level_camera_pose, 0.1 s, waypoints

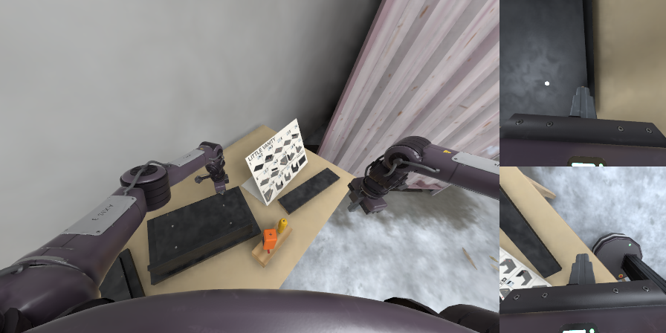R 376 569 276, 0 100 0, 17 0 -98, 0. L -146 738 454, 0 100 0, -26 0 96, 0. Base. Head 0 50. Camera 1572, 0 77 64, 100 0 0
R594642319500600500517500402000 L463684364500600500474500596000 B500500500 E500500

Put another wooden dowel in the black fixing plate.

R594642320500600500518500402000 L463682364500600501474500597024 B501500500 E499501
